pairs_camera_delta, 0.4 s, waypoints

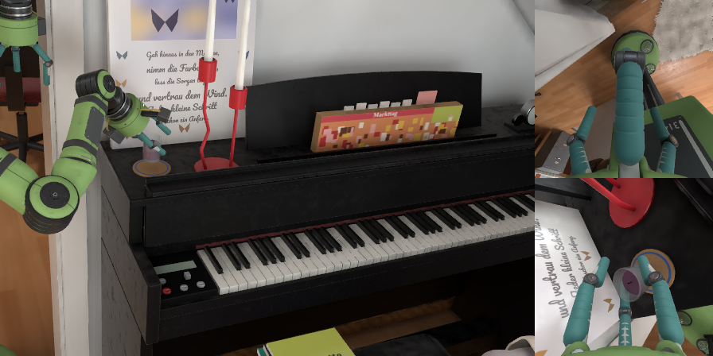R -254 -86 1494, 42 43 80, 30 76 -57, 48. L -540 -212 1407, -12 87 48, 43 48 -77, 102. Camera 1667, 12 -87 -48

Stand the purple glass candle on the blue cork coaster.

R: position x=-2 y=+19 z=+15 rotation rx=+0.0 ry=+0.0 rz=-0.1 grip=-9 | L: position x=+0 y=+0 z=+0
